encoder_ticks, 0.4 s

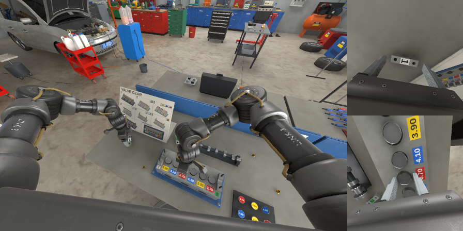R joints 83 -3 -118 113 -67 -17 132, 333 -28 89, 0 0 -100, -95 30 0, 42. L joints 82 41 -123 88 -52 -5 65, 501 363 40, 0 0 -100, 95 30 0, 96. Torso joints 910. Base. Camera 128 9 738, 66 7 -75, 11 -99 0
2987,2016,707,3339,1282,1850,3549,42,2982,2515,651,3051,1461,1994,2782,96,910,0,0,2048

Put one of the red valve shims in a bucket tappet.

3000,2019,714,3356,1277,1857,3545,42,2982,2515,651,3051,1462,1994,2782,96,910,0,0,2048
